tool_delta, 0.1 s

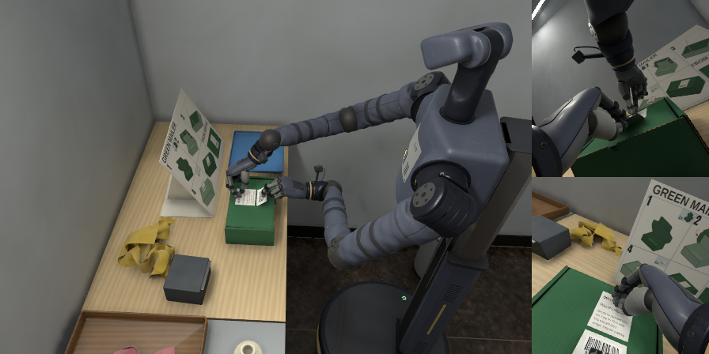R -88 1053 1006, -3 94 -34, -100 -1 5, 0, tips 15 41 124, 24 50 125, 6 48 123, -9 41 60, -21 40 55. L 9 1047 1004, -82 58 3, 58 81 8, 0, tips 14 -38 124, 23 -48 125, 6 -51 125, -11 -43 56, -22 -42 51. Base. Camera 1949, 1 69 72, 100 -1 0

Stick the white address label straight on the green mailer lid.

R496497507501500501500t500504499i500498499m501501501r500500500l501500501 L500498499500500500500t500497499i500502499m500501499r500500500l500500500
